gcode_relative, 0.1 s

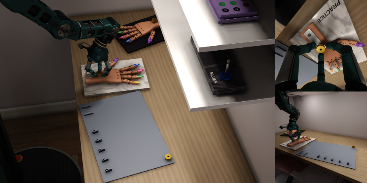R 402 178 64, 0 0 -100, 93 37 0, 33, tips 0 -24 152, 21 12 153, -22 13 153. Base. Camera 336 -1238 1389, 12 69 -72, 99 -16 0

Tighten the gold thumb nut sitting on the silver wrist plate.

G91 G1 X0.0 Y0.0 Z0.0 A-0.2 B0.1 C11.7 S32.5
